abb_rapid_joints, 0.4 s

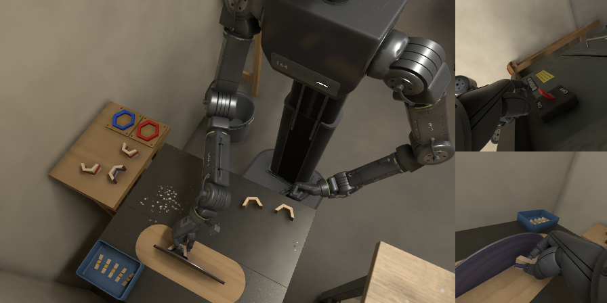R joints 26 1 -38 68 -26 -61 105, 614 -54 930, 40 30 -86, 66 -75 5, 0, tips 12 32 104, 13 48 105, 6 38 52, -9 36 47, -18 35 43. L joints -17 36 -51 79 19 37 -87, 272 122 820, 96 -14 -26, 14 99 0, 0, tips 28 -65 79, 24 -92 102, 4 -33 53, -8 -31 49, -19 -31 46. Torso joints 914. Base. Camera 691 181 1878, -39 -30 -87, -58 81 -2
T_ROB_R: MoveAbsJ [25.8,1.1,-37.9,68.3,-25.6,-60.6,104.6], vmax, fine, tool0;
T_ROB_R: g_MoveTo 0.0;
T_ROB_R: Set_thumb [11.7,32.2,104.1];
T_ROB_R: Set_index [13.4,48.1,105.1];
T_ROB_R: Set_middle [5.7,38.1,52.4];
T_ROB_R: Set_ring [-8.6,36.0,47.2];
T_ROB_R: Set_little [-18.0,34.7,42.9];
T_ROB_L: MoveAbsJ [-17.1,35.5,-51.4,79.1,19.1,37.1,-86.7], vmax, fine, tool0;
T_ROB_L: g_MoveTo 0.0;
T_ROB_L: Set_thumb [28.0,-65.3,79.3];
T_ROB_L: Set_index [24.4,-92.2,102.3];
T_ROB_L: Set_middle [4.3,-33.5,53.4];
T_ROB_L: Set_ring [-8.3,-31.4,49.1];
T_ROB_L: Set_little [-18.6,-31.2,45.8];
Set_torso [914.4];
Set_base [0.0,0.0,0.0];

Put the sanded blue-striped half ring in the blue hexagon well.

T_ROB_R: MoveAbsJ [22.6,1.8,-37.7,74.3,-27.0,-64.8,104.8], vmax, fine, tool0;
T_ROB_R: Set_thumb [12.6,46.9,98.4];
T_ROB_R: Set_index [15.8,33.4,99.2];
T_ROB_R: Set_middle [5.6,38.2,52.4];
T_ROB_R: Set_ring [-8.9,35.4,46.7];
T_ROB_R: Set_little [-17.6,34.8,43.0];
T_ROB_L: Set_thumb [27.7,-65.9,79.0];
T_ROB_L: Set_index [24.5,-92.2,102.3];
T_ROB_L: Set_middle [4.3,-33.4,53.4];
T_ROB_L: Set_ring [-8.1,-32.1,49.1];
T_ROB_L: Set_little [-17.6,-30.5,46.0];
Set_base [-0.2,0.0,0.0];
